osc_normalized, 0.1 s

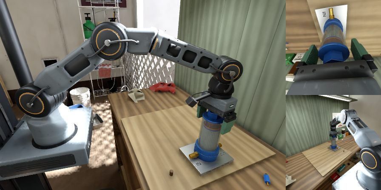R 626 -158 186, 0 1 -100, -23 97 1, 93. Base. Camera 294 -525 497, 20 88 -43, 97 -22 -1

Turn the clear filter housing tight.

[0.001, 0.001, 0.081, 0.000, 0.000, 0.000, -1.00, 0.000, 0.000, 0.000]
